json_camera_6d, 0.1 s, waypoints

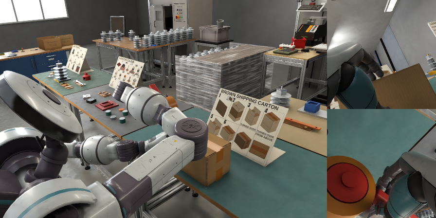R -22 -49 1379, 79 -29 54, -23 67 71, 16, tips 20 43 152, 34 79 155, 9 79 154. L 83 190 1189, 88 43 22, -47 86 20, 71, tips 21 -12 153, 29 -103 154, 6 -104 154. Base. Camera 796, -5 -91 -41
{"right": {"position": [-0.022, -0.049, 1.379], "rotation": [0.567, 0.681, -0.463, -0.231, 0.671, 0.705], "gripper": 0.016, "thumb": [0.020, 0.043, 0.152], "index": [0.034, 0.079, 0.155], "middle": [0.009, 0.079, 0.154]}, "left": {"position": [0.083, 0.190, 1.189], "rotation": [0.101, 0.278, -0.955, -0.468, 0.861, 0.201], "gripper": 0.071, "thumb": [0.021, -0.012, 0.153], "index": [0.029, -0.103, 0.154], "middle": [0.006, -0.104, 0.154]}, "base": [0.000, 0.000, 0.000]}

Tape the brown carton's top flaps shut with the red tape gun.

{"right": {"position": [0.030, -0.102, 1.266], "rotation": [0.434, 0.886, -0.162, -0.433, 0.363, 0.825], "gripper": 0.000, "thumb": [0.013, 0.062, 0.144], "index": [0.032, 0.065, 0.150], "middle": [0.008, 0.069, 0.150]}, "left": {"position": [0.083, 0.195, 1.191], "rotation": [0.097, 0.266, -0.959, -0.487, 0.853, 0.187], "gripper": 0.055, "thumb": [0.021, -0.013, 0.154], "index": [0.029, -0.103, 0.154], "middle": [0.006, -0.090, 0.152]}, "base": [0.000, 0.000, 0.001]}
